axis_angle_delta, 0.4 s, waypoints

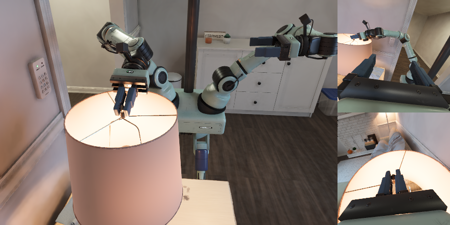R 586 -178 1204, 92 -6 -39, -6 -100 0, 14. L 269 208 1287, -4 -100 -7, -100 4 6, 94. Camera 1123 -27 1511, -86 -5 -50, -7 100 1

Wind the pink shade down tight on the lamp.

right position: 0.0 -0.1 -0.2; rotation: 0.01 -0.01 -1.00 38.5; gripper: 1.0
left position: 0.2 0.0 0.0; rotation: -0.03 0.97 -0.22 0.1
